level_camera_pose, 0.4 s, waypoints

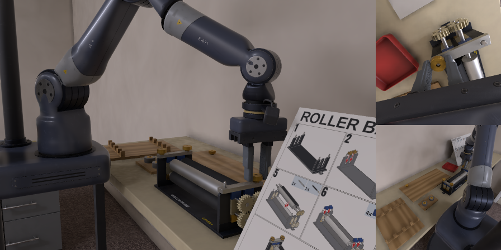R 145 223 685, -1 100 0, -94 -1 -35, 26. Base. Camera 337, 0 17 99, 100 0 0
R536556421499600500406499465026 B500500500

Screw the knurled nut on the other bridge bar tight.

R536556421499600500401499485000
